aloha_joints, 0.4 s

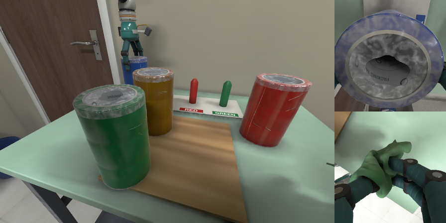R joints 74 45 -52 102 -98 86 -89, 469 -62 165, 8 27 -96, 92 -39 -3, 0, tips 0 -10 144, 12 4 145, -12 6 146. L joints 83 84 -88 61 -72 79 -153, 476 578 154, 0 -1 -100, -83 -56 0, 98, tips 0 56 145, 12 -60 146, -12 -58 146. Torso joints 484. Base. Head 46 30. Camera 172 65 265, 60 62 -50, 72 -70 0
[1.447, 1.466, -1.542, 1.066, -1.248, 1.371, -2.674, 0.78, 0.000, 0.056, 0.145, 0.012, -0.060, 0.146, -0.012, -0.058, 0.146, 1.293, 0.793, -0.915, 1.774, -1.709, 1.504, -1.561, 0.00, 0.000, -0.010, 0.144, 0.012, 0.004, 0.145, -0.012, 0.006, 0.146, 0.484, 0.000, 0.000, 0.000, 0.801, 0.523]

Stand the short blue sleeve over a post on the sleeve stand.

[1.442, 1.467, -1.541, 1.069, -1.248, 1.366, -2.674, 0.86, 0.000, 0.062, 0.145, 0.012, -0.066, 0.146, -0.012, -0.064, 0.146, 1.458, 0.538, -1.094, 1.470, -1.749, 1.667, -1.566, 0.00, 0.000, 0.017, 0.128, 0.012, -0.015, 0.134, -0.012, -0.016, 0.134, 0.484, 0.000, 0.000, 0.000, 0.799, 0.523]
